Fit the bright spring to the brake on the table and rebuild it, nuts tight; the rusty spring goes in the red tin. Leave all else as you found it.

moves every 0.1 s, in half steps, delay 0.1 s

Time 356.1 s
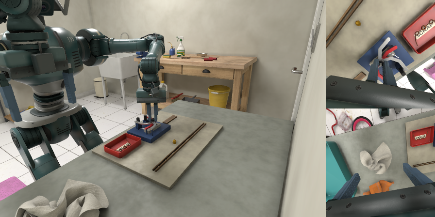C522 R437542355499600500554500584110e364496345 L489586434500600500400500501012e492517508

L498500501500610503500
L498500501500610503500
L498500501501610502500e500498500
L500500500500610500500
L500500500500602500500
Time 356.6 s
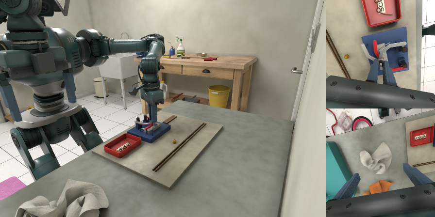C522 R438542356499600500554500584110e364496345 L489586434500600500459500591012e492518509

L500500500501578502500
L500500500501558502500
L500500500500552500500
L500500500500548500500
L500500500500534500500
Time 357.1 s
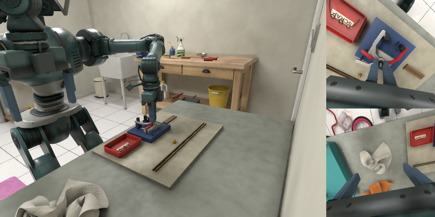C522 R437542356499600500554500584110e364496345 L489586434500600500528500596012e492518509

L500500500500522500500
L500500500500518500500
L500500500500518500500
L500500500500518500500
L500500500500516500500e500492503
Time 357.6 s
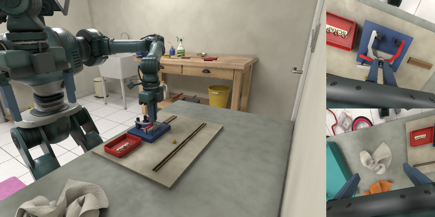C522 R437542356499600500554500584110e364496345 L489586434500600500550500587013e492518509

hold
hold
hold
hold
hold
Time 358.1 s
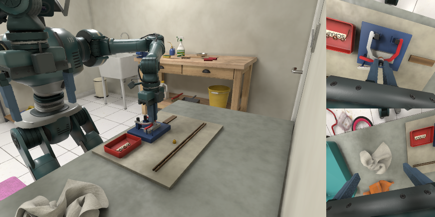C522 R437542356499600500554500584110e364497345 L489586434500600500555500583012e492517509

hold
hold
L500500500500512500500
L500500500500524500500
L500500500500528500500
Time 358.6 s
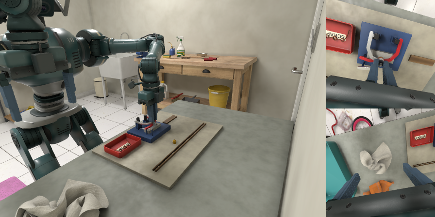C522 R437542356499600500554500584110e364497345 L489586434500600500558500581012e492517509

L500500500500528500500
L500500500500518500500
hold
hold
hold
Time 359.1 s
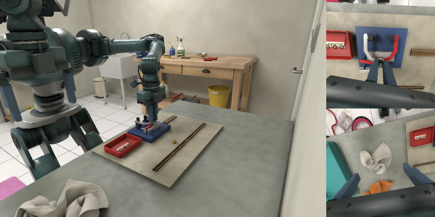C522 R437542356499600500554500584110e364497345 L489586434500600500571500570013e492518509

hold
hold
hold
L500500500500502500510
hold
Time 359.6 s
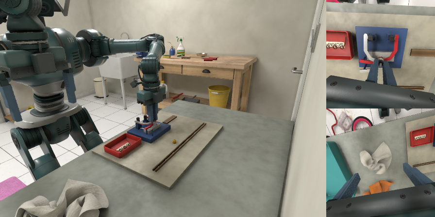C522 R437542356499600500554500584110e364497345 L489586434500600500571500570012e492518509

hold
hold
hold
hold
L500484500
L503466498500492500500
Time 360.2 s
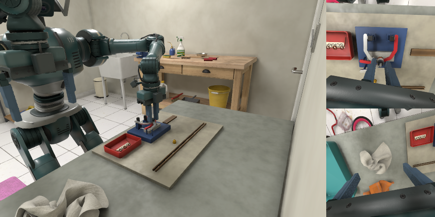C522 R437542356499600500554500584110e364497345 L489586434500600500572500569023e492518509

L519464483500452500500
L536474465502410499500
L551492451502392499500
L556508444500388500500e491502436
L554526446500388500500
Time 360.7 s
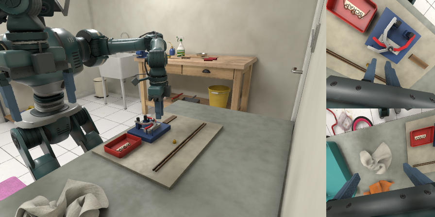C522 R437542356499600500554500584110e364497345 L498580426500600500513500599023e491515502

L551540451499388498500
L541548461499388498500
L529546472500388497500
L518536484500388497500
L511524491499396498500
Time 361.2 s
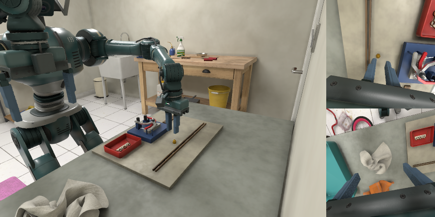C522 R437542356499600500554500584110e364496345 L508590415500600501420499560023e488521487

L505512496499436498500
L500504500500478500500
L500500500500496500500
L500500500
hold
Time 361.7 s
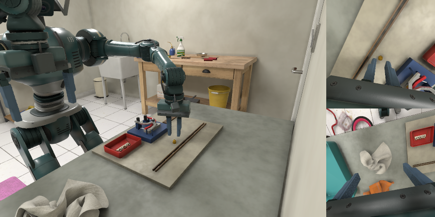C522 R437542356499600500554500584110e364496345 L509592414500600500403500524023e487523485

L500504500
L500516500500492500500
L500530500500484500500
L500540500
L500540500
L500524500
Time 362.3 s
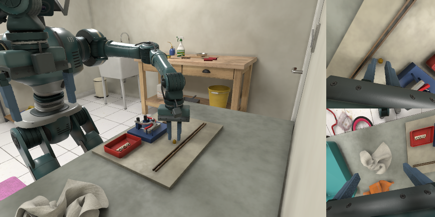C522 R437542356499600500554500584110e364496345 L509598414500600500401500517023e486526484

L500508500
hold
hold
L498502501500500500484
hold
hold
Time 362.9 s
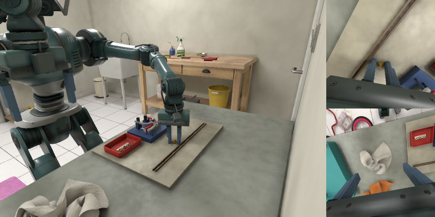C522 R437542356499600500554500584110e364496345 L509601414500600500401500517021e486527484

L500502500
hold
hold
L500488500
L500472500500492500500
L498460501500454500500
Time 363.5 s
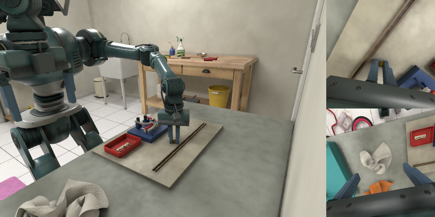C522 R437542356499600500554500584110e364496345 L509601415500600500401500517012e486527484

L495456504500412500500
L492452509500394500500e509462515
L487450515502390499500
L477452523502390499500
L471456528500390500500
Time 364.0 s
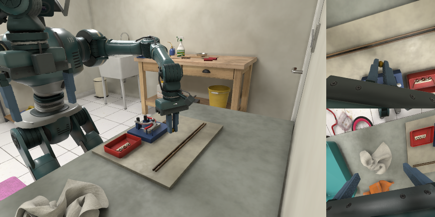C522 R437542356499600500554500584110e364497345 L508590416500600500411500454012e488518488

L467466533500390500500
L462474536500390500500
L459480539500390500500
L459486539501390502500
L461494538501390502500
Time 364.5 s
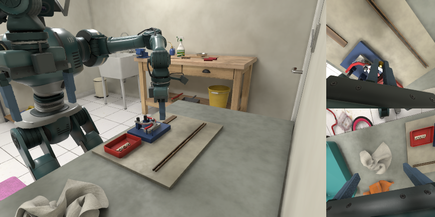C522 R437542356499600500554500584110e364497345 L498579426501600500505500400012e490511500

L464500532500390500500e502482532
L472508526500390500500e500482523
L480514520500396500500e500490513
L489516511500436500500e500500507
L497514502500478500500e501508502
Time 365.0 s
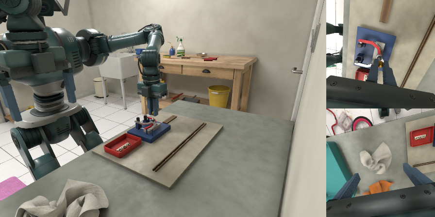C522 R437542356499600500554500584110e364496345 L489580434501600500588500452012e491506507

L500510500
hold
L500500500500500500500
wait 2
L502502499
L502506499
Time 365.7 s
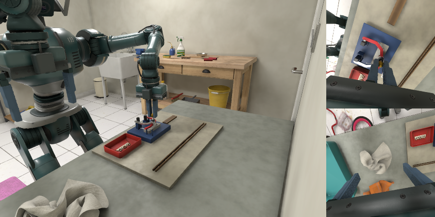C522 R437542356499600500554500584110e364497345 L489582435500600500592500461012e491508507

L500506500
L500506500
L500506500
L500508500
hold
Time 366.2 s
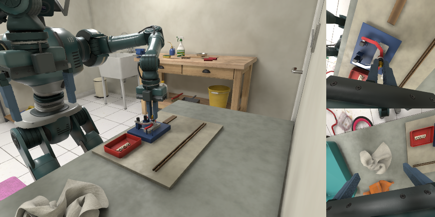C522 R437542356499600500554500584110e364497345 L489584434500600500592500461012e491508507

hold
hold
L500504500500546500500
L500504500501592502500
L500504500501608502500
L500504500498610501500
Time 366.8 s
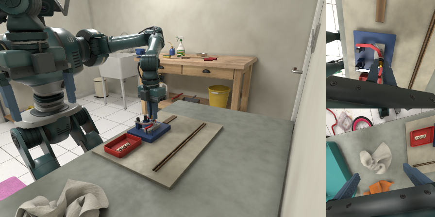C522 R437542356499600500554500584110e364497345 L489584434500600500567500426012e491509507

L500504500498612501500e501506502
L500504500500612500500
L500504500500612500500
L500504500501612502500
L500504500501610502500e500502500
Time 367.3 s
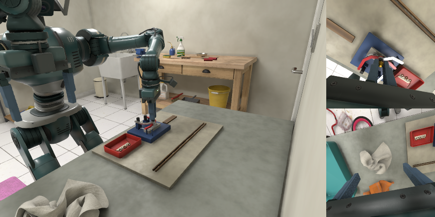C522 R437542356500600500554500584110e364496345 L489584434500600500470500405012e492511508

L500504500500610500500
L500504500500612500500
L500504500501612502500
L500504500501612502500
L500504500500612503500e500502500
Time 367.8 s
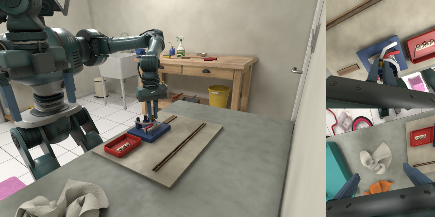C522 R437542356500600500554500584110e364496345 L489584434500600500403500477012e492512508

L500504500498612501500
L500504500500610500500
L500504500500610500500
L500504500500612500500
L500504500501612502500
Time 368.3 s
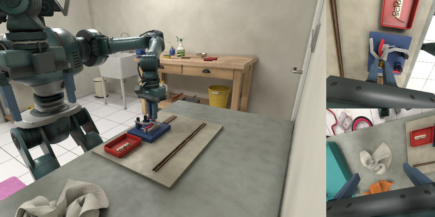C522 R437542356500600500554500584110e364497345 L489584434500600500431500572012e492513508

L500504500501612502500e500500500
L500504500500612500500
L500504500501612502500
L500504500501612502500
L500504500500606500500
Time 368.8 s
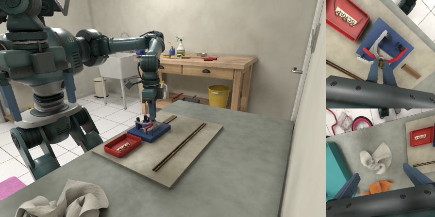C522 R437542356500600500554500584110e364497345 L489584434500600500528500596012e492514508

L500504500500580500500
L500504500501552502500e500498500
L500504500501540502500
L500504500500538500500
L500504500500538500500
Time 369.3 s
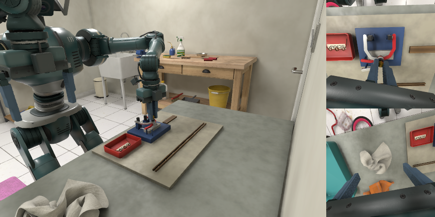C522 R437542356500600500554500584110e364496345 L489584434500600500578500563012e492515508

L500504500500534500500
L500504500500522500500
hold
hold
L500500500
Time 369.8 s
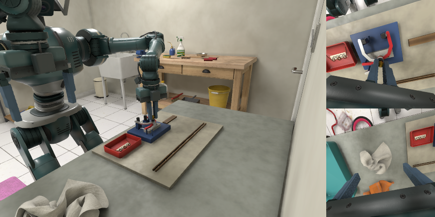C522 R437542356499600500554500584110e364496345 L489584434500600500589500546012e492515509

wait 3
L500500500500500500510
L500500500500500500508
hold
hold
L500500500500498500500
L500500500500466500500
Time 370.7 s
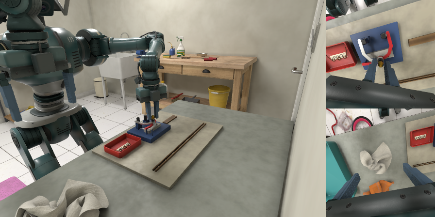C522 R437542356499600500554500584110e364496345 L489584434500600500589500546020e492515509

L500498500500420500500
L500498500500392500500
L500498500500386500500
L500500500500384500500e500492503
L500500500500384500500
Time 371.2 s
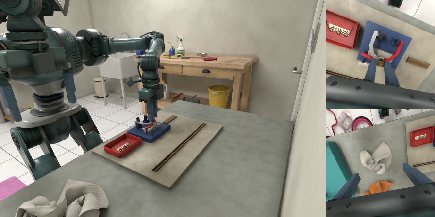C522 R437542356499600500554500584110e364496345 L489584434500600500536500593020e492515509

L500500500500384500500
L500500500500384500500
L500500500502386499500
L500500500502386499500e499492496
L500500500499384498500
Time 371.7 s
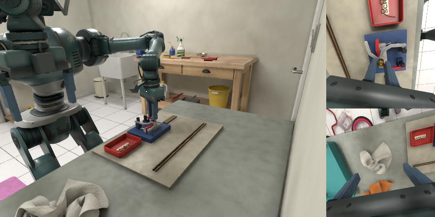C522 R437542356499600500554500584110e364496345 L489584434500600500434500575020e492514508

L499500498499384498500
L500500500500384500500
L500500500500384500500
L500500500500384500500e499488498
L500500500500386500500
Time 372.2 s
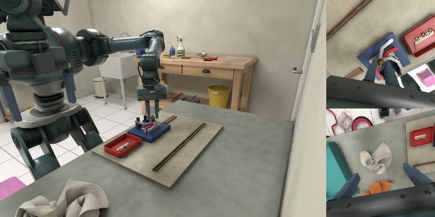C522 R437542356499600500554500584110e364496345 L489584434500600500403500476020e492513508

L502500499502386499500
L500500500502384499500
L500500500500384500500
L500500500500386500500
L500500500500386500500
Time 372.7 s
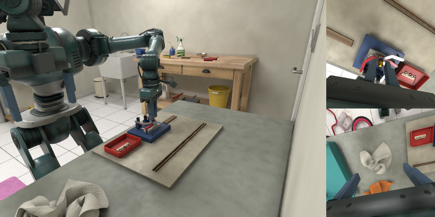C522 R437542356499600500554500584110e364496345 L489584434500600500477500403020e492512508

L500500500502384499500e499490498
L500500500502384499500
L500500500500386500487
L500500500500420500500
L500500500500466500500
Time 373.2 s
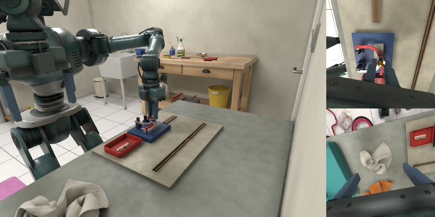C522 R437542356499600500554500584110e364496345 L489584434500600500575500434018e492510508

hold
hold
L500500500500534500500
L500500500500582500500e500500500
L500500500500610500500
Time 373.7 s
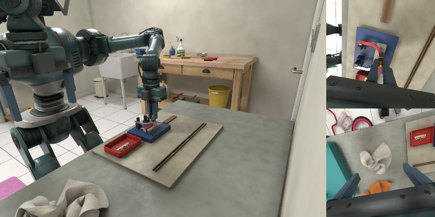C522 R437542356499600500554500584110e364496345 L489584434500600500578500438012e492511508

L500500500500614500500
L500500500500614500500
L500500500500616500500
L500500500498616501500e500500500
L499500498498616501500
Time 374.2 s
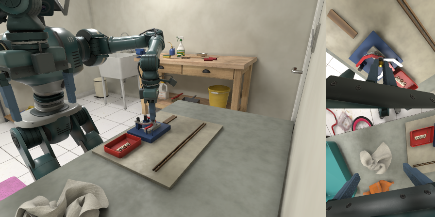C522 R437542356499600500554500584110e364496345 L489584434500600500484500401012e492512508

L500500500500616500500
L500500500500614500500
L500500500500614500500
L500500500501616502500
L498500501501616502500e500500500
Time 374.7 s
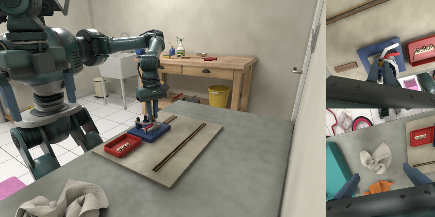C522 R437542356499600500554500584110e364496345 L489584434500600500405500468012e492513508

L498500501498616501500
L498500501498616501500
L500500500501616502500
L500500500501614502500e500500500
L500500500500614500500
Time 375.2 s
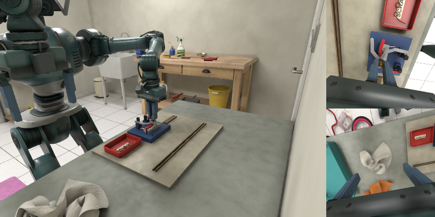C522 R438542356499600500554500584110e364496345 L489584434500600500429500570012e492514508

L500500500500616500500
L500500500501616502500
L500500500501616502500
L500500500500616500500e500500500
L500500500498614501500
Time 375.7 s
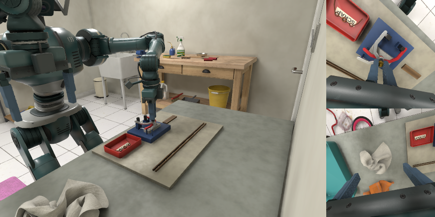C522 R437542356499600500554500584110e364496345 L489584434500600500518500598012e492515508

L500500500500614503500
L500500500500582500500
L500500500500534500500
hold
hold
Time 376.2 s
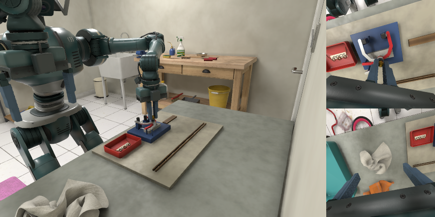C522 R437542356499600500554500584110e364496345 L489584434500600500589500546012e492516509

L500500500500500500510
L500500500500500500508
hold
hold
L500500500500486500500
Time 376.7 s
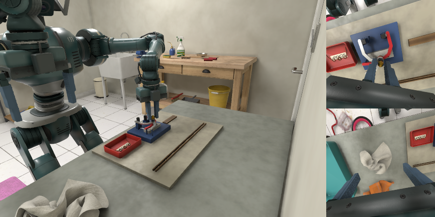C522 R437542356499600500554500584110e364496345 L489584434500600500589500546020e492516509

L500500500500442500500e499492496
L500500500500402500500
L500500500502388499500
L500498500500384500500
L500500500499384498500
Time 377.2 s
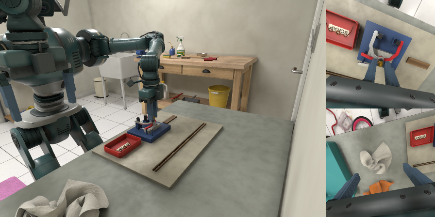C522 R437542356499600500554500584110e364497345 L489584434500600500536500593020e492515508

L500500500500384500500
L500500500500384500500e499490496
L500500500502386499500
L500500500500386500500
L500500500500384500500
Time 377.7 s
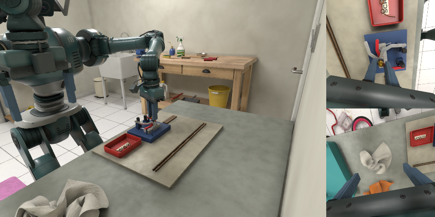C522 R437542356500600500554500584110e364496345 L489584434500600500434500575020e492514508

L500500500500384500500
L499500498502384499500
L500500500502384499500e499492496
L500500500499386498500
L500500500499386498500
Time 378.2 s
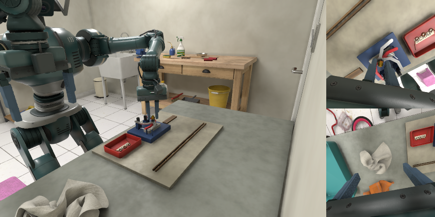C522 R437542356499600500554500584110e364496345 L489584434500600500403500476020e492513508

L500500500500384500500
L500500500502384499500
L500500500502384499500e499492496
L500500500500384500500
L502500499500386500500
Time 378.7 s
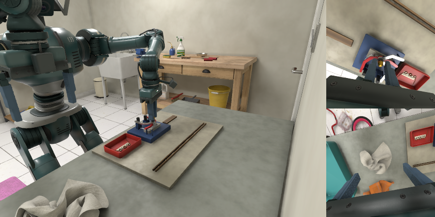C522 R437542356499600500554500584110e364496345 L489584434500600500477500403020e492512508

L500500500500386500500
L500500500500384500500e499490498
L500500500500384500500
L500500500502400499487
L500500500502442499500
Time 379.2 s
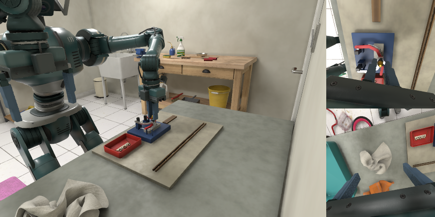C522 R437542356499600500554500584110e364496345 L489584434500600500574500433020e492510508

hold
hold
L500500500500516500500
L500500500500558500500
L500500500498598501500
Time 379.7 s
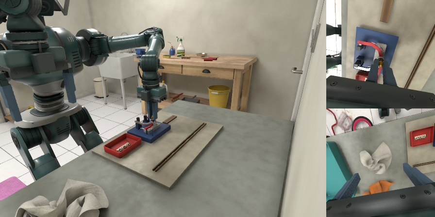C522 R437542356499600500554500584110e364496345 L489584434500600500578500438012e491510507

L500500500498612501500
L500500500500614500500e500500500
L500500500500616500500
L502500499500616500500
L500500500500616500500
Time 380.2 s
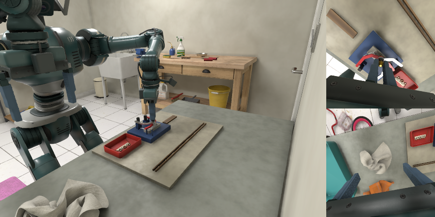C522 R437542356500600500554500584110e364496345 L489584434500600500484500401012e492512508

L500500500500616500500
L500500500501616502500e500500500
L500500500500614503500
L500500500498614501500
L500500500500616500500
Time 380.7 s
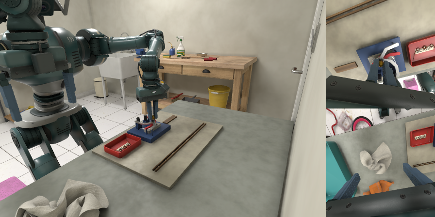C522 R437542356499600500554500584110e364496345 L489584434500600500405500468012e492513508

L499500498500616500500
L499500498498616501500e500500500
L500500500500616503500
L500500500501616502500
L500500500500614500500
